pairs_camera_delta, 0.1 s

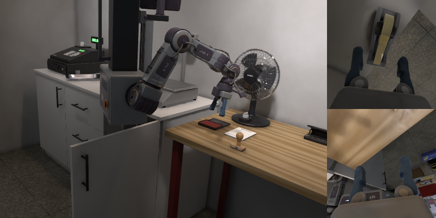R 230 7 1243, -28 94 21, 34 30 -89, 72. L -223 207 1878, 9 97 23, -42 24 -87, 72. Base. Camera 866, 6 -95 -29

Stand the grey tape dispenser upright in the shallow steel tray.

L: position x=+0 y=+3 z=+1 rotation rx=-0.1 ry=-0.1 rz=+0.0 | base forward=+0 left=+0 turn_left=+0.0
